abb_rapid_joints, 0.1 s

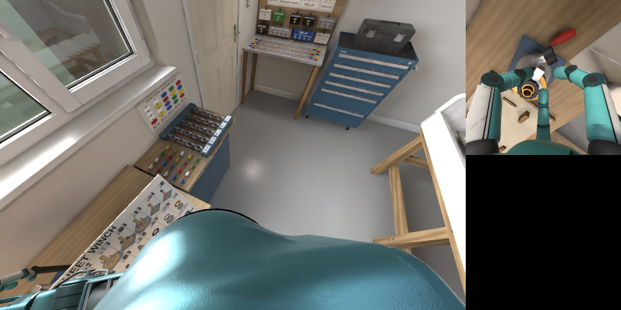R joints -80 53 53 -21 -65 -161, 249 608 217, 16 1 -99, -49 -87 -8, 37, tips 0 -26 153, 24 14 152, -23 13 152. Torso joints 749. Base. Camera 97 -23 832, 53 -19 -83, -33 -94 0
MoveAbsJ [-79.7,52.5,53.0,-21.2,-65.2,-161.4], vmax, fine, tool0;
g_MoveTo 36.5;
Set_thumb [0.0,-26.1,152.6];
Set_index [23.6,13.6,152.0];
Set_middle [-22.8,13.2,152.4];
Set_torso [748.8];
Set_base [0.0,0.0,0.0];

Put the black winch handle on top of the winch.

MoveAbsJ [-81.3,55.0,47.9,-22.8,-63.3,-158.7], vmax, fine, tool0;
g_MoveTo 28.5;
Set_thumb [0.0,-21.1,152.6];
Set_index [21.3,12.0,152.0];
Set_middle [-18.8,11.1,152.4];
Set_base [0.1,0.0,0.0];
